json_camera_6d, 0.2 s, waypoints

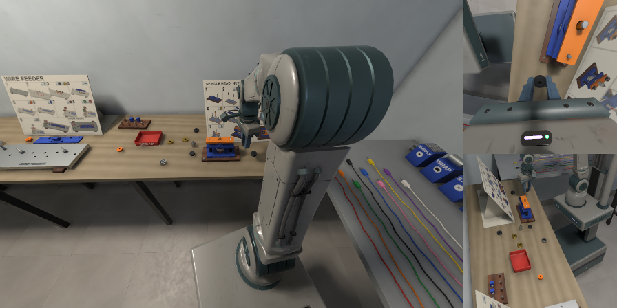R 60 -46 653, 0 68 73, -35 -69 64, 24. Camera 556, 0 -68 -73
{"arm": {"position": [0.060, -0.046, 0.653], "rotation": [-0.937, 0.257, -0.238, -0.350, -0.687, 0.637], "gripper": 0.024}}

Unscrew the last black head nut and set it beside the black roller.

{"arm": {"position": [0.076, -0.013, 0.673], "rotation": [-0.997, 0.052, -0.048, -0.071, -0.730, 0.679], "gripper": 0.000}}
